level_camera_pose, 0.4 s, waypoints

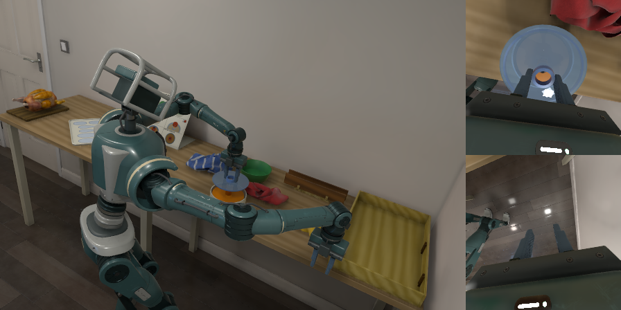R 385 791 818, -1 100 0, 84 0 -55, 40. L 94 804 1329, 0 100 0, 87 0 -49, 42. Base. Camera 941, 6 46 89, 99 -13 0
R596698455499600500584500445040 L523701582500600500587500451042 B500500500

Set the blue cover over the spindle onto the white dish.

L523704582500600500587500451033
